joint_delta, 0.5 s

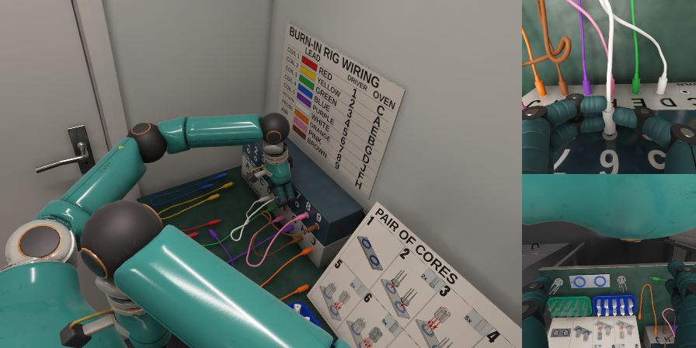R joints 156 56 -54 124 147 -98 26, 196 -63 326, 1 0 -100, 0 100 0, 126, tips 0 -75 146, 12 74 147, -12 74 147. L joints 111 67 -67 76 93 -91 -62, 637 272 124, 13 -5 -99, 11 99 -3, 5, tips 0 12 128, 12 -10 129, -12 -10 130. Torso joints 367. Base. Camera 169 -317 840, 43 63 -64, 85 -52 6

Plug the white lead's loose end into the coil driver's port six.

R497500499499497499497500 L507474498447493499473495t500486491i500511494m500514493 B500500500
